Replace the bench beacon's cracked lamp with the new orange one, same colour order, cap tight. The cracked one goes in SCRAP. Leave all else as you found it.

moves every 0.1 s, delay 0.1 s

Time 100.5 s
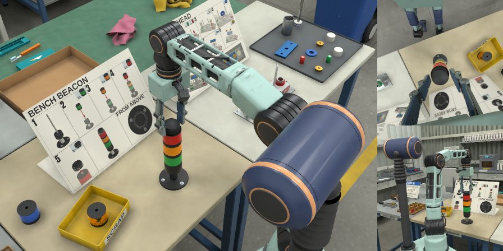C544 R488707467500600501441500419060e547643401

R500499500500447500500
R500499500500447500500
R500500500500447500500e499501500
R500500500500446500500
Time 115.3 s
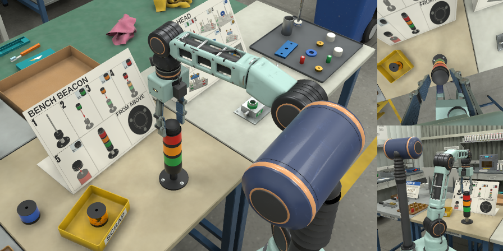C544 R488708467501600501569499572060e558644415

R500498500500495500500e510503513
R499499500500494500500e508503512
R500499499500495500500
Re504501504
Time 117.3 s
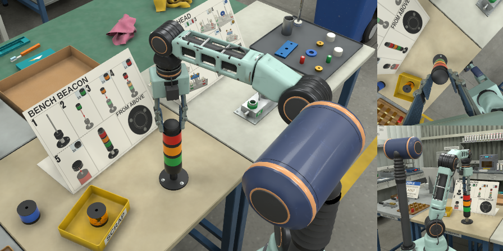C544 R488708466500600500600500499047e560644416

R500501501500550500500
R500501501500550500500
R500501501500551500500
R500501501500551500500
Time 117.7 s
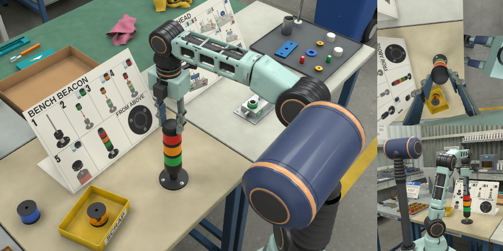C544 R488708466500600500571500430047e558644415

R500501500500550500500
R500501500500551500500
R501501500500550500500
R501501500500551500500
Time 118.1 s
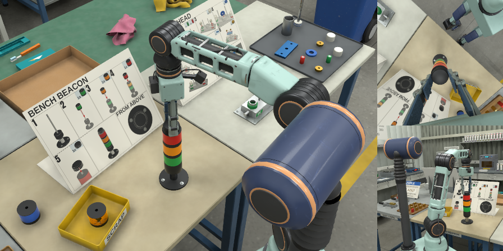C544 R488708467500600500502500400047e557643413

R500501500500551500500
R500501500500550500500
R500501500500550500500
R500501500500551500500
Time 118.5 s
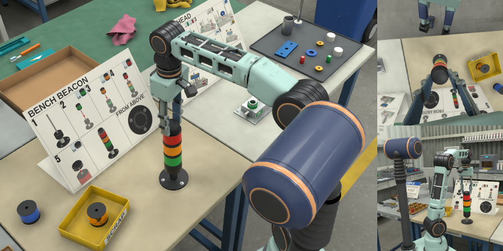C544 R488708467500600500439500421047e557643412

R500501500500550500500
R500501500500550500500
R500501500500551500500
R500501500499551500500
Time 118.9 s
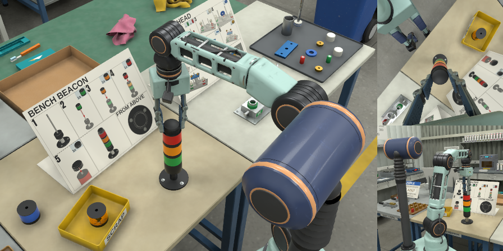C544 R488708467500600501401500485047e556643411

R500501500499550500500
R500501500500550500500
R500501500500551500500
R500501500500550500500
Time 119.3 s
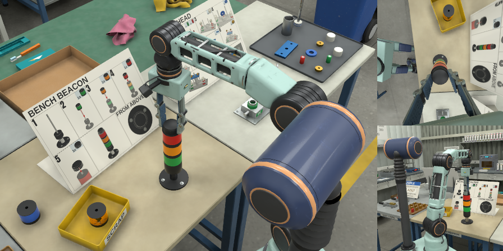C544 R488708467500600500425500567047e555643410

R499501500500551500500e501501502
R499501500500550500500
R499501500500551500500
R499501500500543500500
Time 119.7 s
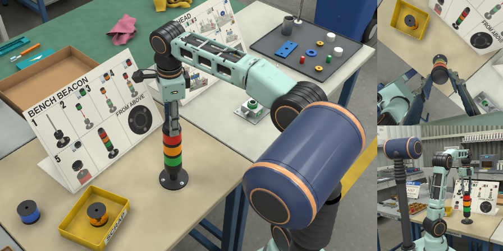C544 R488708467500600500484500599047e556643410

R499501500500530500500
R499501500500523500500
R499501500500520500500
R499501500500516500500
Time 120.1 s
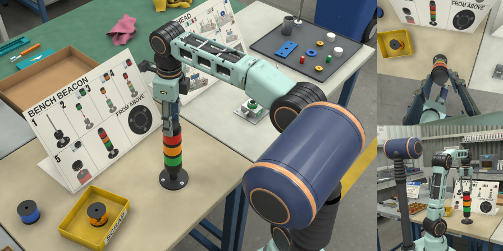C544 R488708467500600500534500594047e555643410

R499501500500509500500
R500500500500500500500
hold
hold
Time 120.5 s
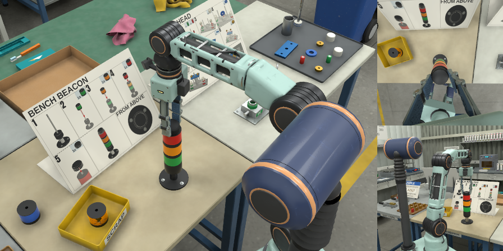C544 R488708467500600500546500589047e555643410

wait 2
R500500500500498500533
hold
R500500500500499500500
hold
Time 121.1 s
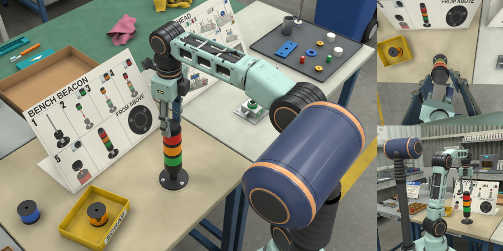C544 R488708467500600500545500589067e555643410

hold
hold
hold
R500497500
R500492500
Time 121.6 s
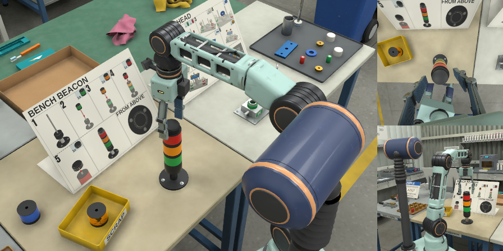C544 R488707467500600500545500589080e555643410

R500482500
R500472500
R504468496
R510469490
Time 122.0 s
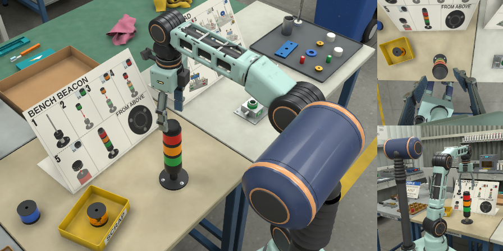C544 R489697466500600500545500589080e555643410

R519475482
R527484475
R530490473
R527493476
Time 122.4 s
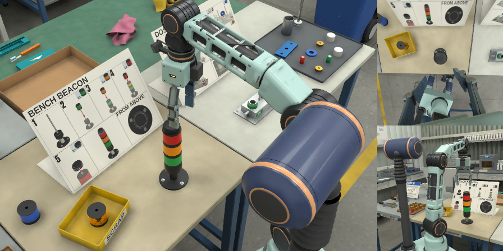C544 R498689458499600501545500589080e560642402

R522495481
R517496484
R512497489
R508498493
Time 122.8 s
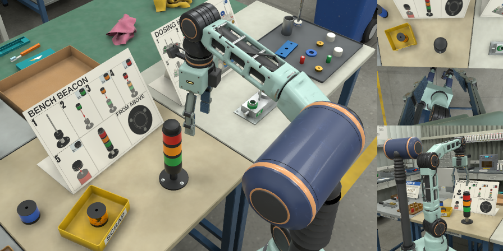C544 R507686449499600501545500589080e567641389

R504499497
hold
hold
hold
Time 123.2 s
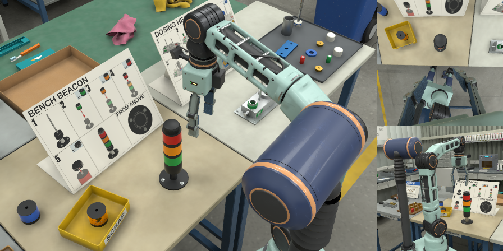C544 R508686448500600500545500589080e567641388

hold
hold
hold
hold
